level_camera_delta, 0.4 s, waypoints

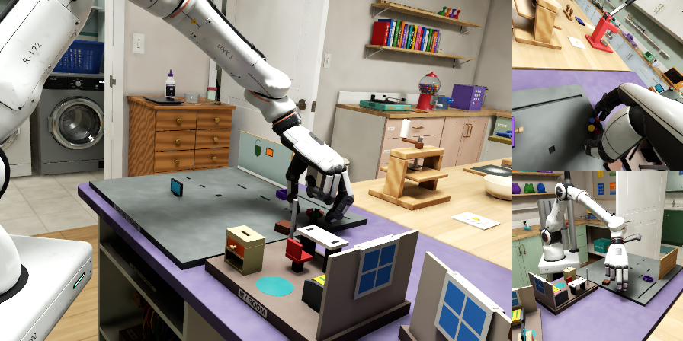R 161 333 934, -1 100 0, 96 1 -28, 58, tips 22 27 177, 34 106 178, 9 106 178, -14 57 94, -30 56 85. Base. Camera 378, 2 26 96, 100 -10 0

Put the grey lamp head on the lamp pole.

R500508500500500500499t500502500i500499500m500499500r500500500l500500500 B500500500
